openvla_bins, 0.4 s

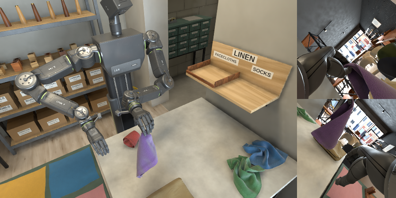R -220 244 873, 26 90 36, 58 15 -80, 63, tips 12 1 104, 18 77 106, 3 77 105, -10 78 102, -23 78 91. L -14 141 736, 38 91 -16, -24 26 93, 3, tips 13 -34 103, 17 -49 105, 4 -51 106, -11 -44 102, -23 -45 91. Base. Camera 907, -8 -81 -58

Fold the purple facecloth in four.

128 128 128 128 128 128 202 128 128 128 128 128 128 128 128 128 128 128 128 128 128 128 128 128 128 128 128 128 0 128 128 128 128 128 128 128 128 128 128 128 128 128 128 128 128 128 128
